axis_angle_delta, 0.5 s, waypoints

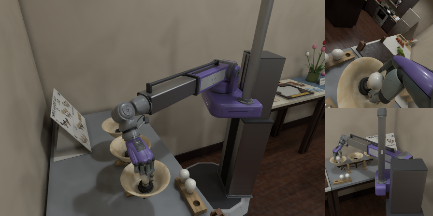R 490 637 199, 0 0 -100, -61 79 0, 33, tips 15 11 122, 15 83 123, 6 36 86, -9 31 76, -18 32 66. Base. Camera 447 1177 726, -2 -90 -44, -100 2 1

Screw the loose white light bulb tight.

position: 0.0 0.0 0.0; rotation: -0.08 0.07 -0.99 1.4; gripper: 2.5; thumb: 0.1 0.8 0.0; index: 0.0 -0.7 0.0; middle: 0.0 0.0 0.1; ring: 0.0 0.0 0.2; little: 0.0 0.0 0.5
base: 0.0 0.0 0.0
